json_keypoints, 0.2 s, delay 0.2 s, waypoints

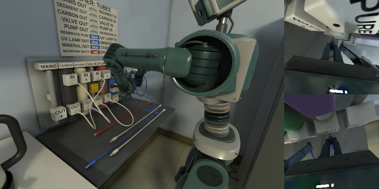R 589 -215 119, 42 0 -91, -2 -100 -1, 12. L 586 -132 116, 42 -68 -60, 1 -66 75, 12. Base. Camera -10 631 427, 49 -82 -30, -85 -52 4
{"right": {"points": [539.4, -215.0, 227.7, 589.7, -199.1, 118.8, 588.9, -231.4, 118.5]}, "left": {"points": [536.2, -50.8, 188.5, 586.6, -143.1, 128.4, 586.2, -121.8, 104.0]}, "base": [0.0, 0.0, 0.000]}

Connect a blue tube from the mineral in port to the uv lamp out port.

{"right": {"points": [542.8, -214.9, 227.4, 593.5, -205.1, 118.6, 593.0, -225.1, 118.4]}, "left": {"points": [540.0, -51.0, 189.7, 590.7, -139.2, 125.2, 590.4, -125.8, 110.0]}, "base": [0.1, 0.0, 0.000]}
